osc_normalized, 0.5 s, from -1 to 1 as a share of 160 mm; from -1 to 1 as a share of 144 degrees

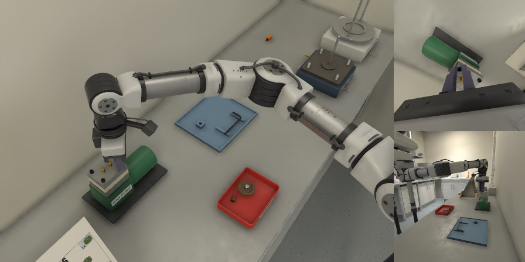R 818 189 144, -1 -1 -100, -67 74 0, 15. Base. Camera 379 533 866, 36 -55 -75, -82 -57 3

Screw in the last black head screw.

[0.000, 0.000, 0.000, 0.000, 0.000, -0.022, 1.00, 0.000, 0.000, 0.000]
